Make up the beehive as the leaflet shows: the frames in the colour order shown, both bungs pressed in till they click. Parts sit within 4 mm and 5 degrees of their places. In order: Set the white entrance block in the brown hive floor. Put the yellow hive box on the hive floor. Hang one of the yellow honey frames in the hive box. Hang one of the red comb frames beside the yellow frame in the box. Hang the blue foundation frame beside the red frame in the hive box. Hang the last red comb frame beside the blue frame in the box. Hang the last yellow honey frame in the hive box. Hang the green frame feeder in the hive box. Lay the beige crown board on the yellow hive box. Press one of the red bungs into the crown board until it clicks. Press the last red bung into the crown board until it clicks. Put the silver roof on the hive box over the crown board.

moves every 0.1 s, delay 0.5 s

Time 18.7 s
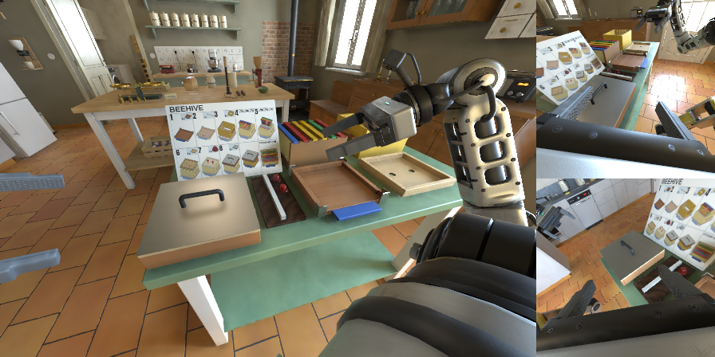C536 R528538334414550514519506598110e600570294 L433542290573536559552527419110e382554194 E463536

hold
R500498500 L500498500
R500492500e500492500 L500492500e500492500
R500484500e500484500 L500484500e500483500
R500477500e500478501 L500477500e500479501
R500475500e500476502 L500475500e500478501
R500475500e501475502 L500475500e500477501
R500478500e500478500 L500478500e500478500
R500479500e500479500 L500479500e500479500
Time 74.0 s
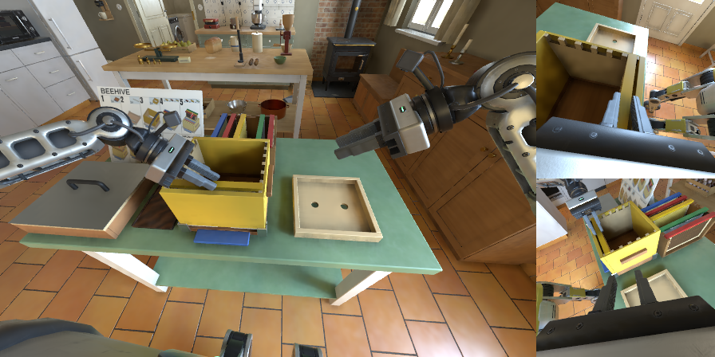C546 R535555325428564525533500595032e609562263 L468580323575566495494500400020e378543272 E509546

L500500499
L500499500
L500490501
L501479504500499500500
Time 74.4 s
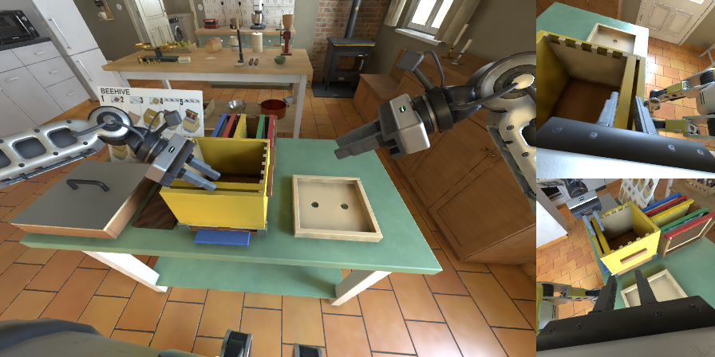C546 R535555325428564525533500595032e609562263 L468580324575566495494500400029e378543273 E509546

L504476514500492500500
L508478524500486500503
L511484531500483500500
L513491536500482500500
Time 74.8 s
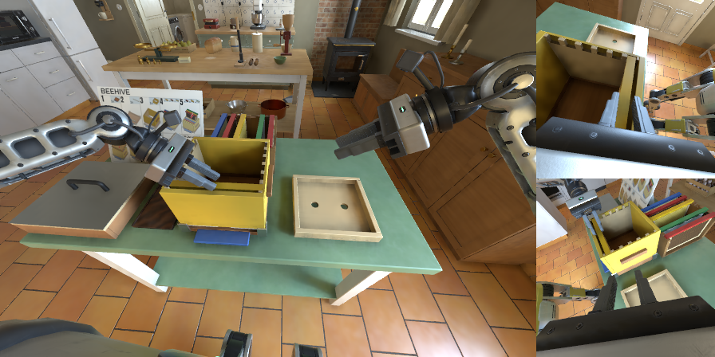C546 R535555325428564525532500595032e609562263 L468579323575566495494499400024e378543272 E509546

L515496537500481500500
L516499538500481500500
L517501537500481500500
L517502537500481500504e518500523
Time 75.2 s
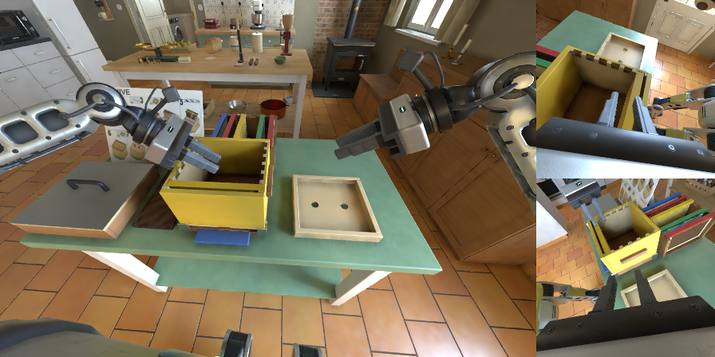C546 R535555325428564525533500595032e609562264 L470569331575566506508500400027e379542275 E509546

L517503537500481500500e520501523
L516505537500481501500
L516506536499481501500
L516506536499481501500
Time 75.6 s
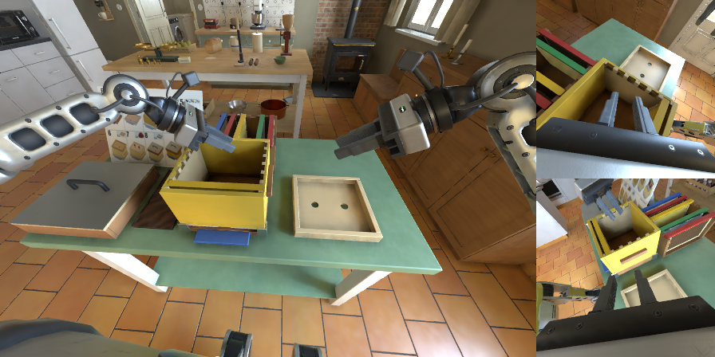C546 R535555325428564525533500595032e609562264 L477568347570566526535499406027e385544284 E509546

L516508535500481501500
L515509535500481501503
L515509535499481501500
L514510535499481501500
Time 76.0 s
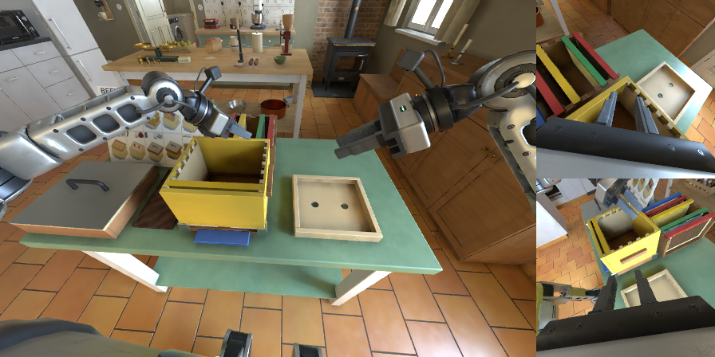C546 R535555325428564525533500595032e609562264 L485569363560567544560499420031e395545294 E509546

L514512535499481501500
L513513534499481501500
L512515534499481502500
L511517533499481502500
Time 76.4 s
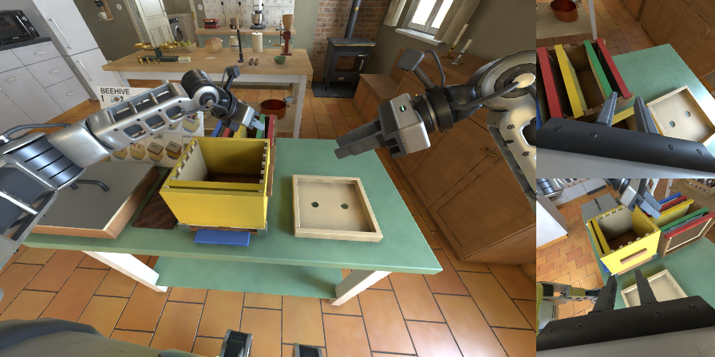C546 R535555325428564525533500595032e609562264 L491571377547568557578498437031e408547304 E509546

L509519530499482501500
L507521525499483501500
L503520516499488501500
L500517506500494501500
